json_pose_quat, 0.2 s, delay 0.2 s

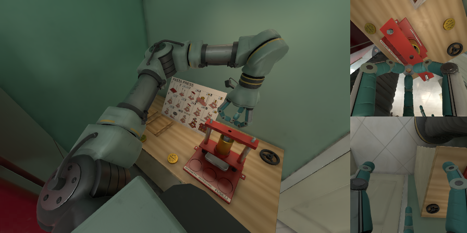R 399 -289 190, 0 0 -100, 37 93 0, 142, tips 0 -82 147, 71 41 147, -71 41 147. L 479 128 295, -1 1 -100, 100 -4 -1, 19, tips 0 18 132, 15 -9 132, -15 -9 132. Base. Head 44 39. Camera 88 58 595, 56 53 -64, 69 -72 0
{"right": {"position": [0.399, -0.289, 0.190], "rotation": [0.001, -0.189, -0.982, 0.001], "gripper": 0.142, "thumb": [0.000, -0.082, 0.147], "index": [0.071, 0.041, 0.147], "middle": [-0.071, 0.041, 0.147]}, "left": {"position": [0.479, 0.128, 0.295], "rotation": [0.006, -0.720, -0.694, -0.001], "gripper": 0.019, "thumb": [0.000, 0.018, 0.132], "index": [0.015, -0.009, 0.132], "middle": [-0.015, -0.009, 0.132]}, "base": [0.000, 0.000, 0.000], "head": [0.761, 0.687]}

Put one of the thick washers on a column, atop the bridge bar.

{"right": {"position": [0.399, -0.290, 0.190], "rotation": [0.002, -0.189, -0.982, 0.001]}, "left": {"position": [0.497, 0.038, 0.265], "rotation": [0.002, -0.794, -0.607, -0.002], "gripper": 0.004, "thumb": [0.000, 0.014, 0.130], "index": [0.008, -0.004, 0.127], "middle": [-0.009, -0.005, 0.128]}}
